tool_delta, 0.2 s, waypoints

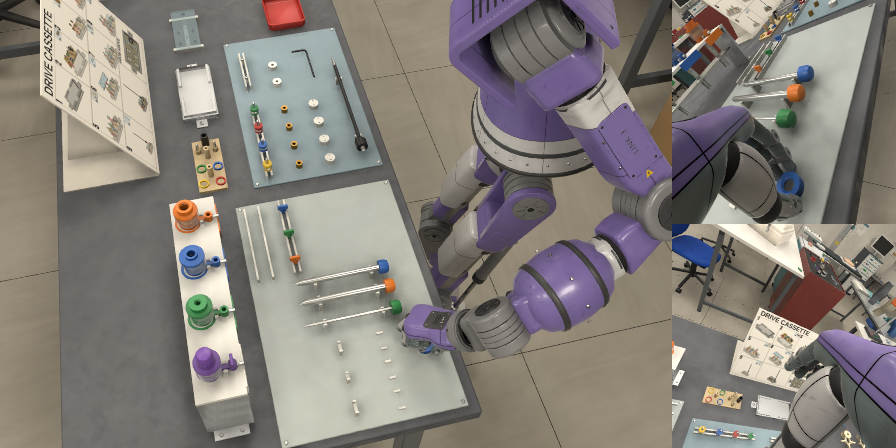R -59 661 953, 0 100 0, -99 0 11, 96, tips 15 -12 123, 21 106 124, 4 106 125, -13 107 122. L 157 1125 534, 0 100 0, 85 0 -52, 22, tips 15 -27 125, 24 -64 126, 7 -65 126, -10 -40 66. Base. Camera 1141, 0 82 57, 100 0 0

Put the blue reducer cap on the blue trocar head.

R500500500500500500500 L500500492500499500485t501492498i499504499m500500500r500500497 B500500500
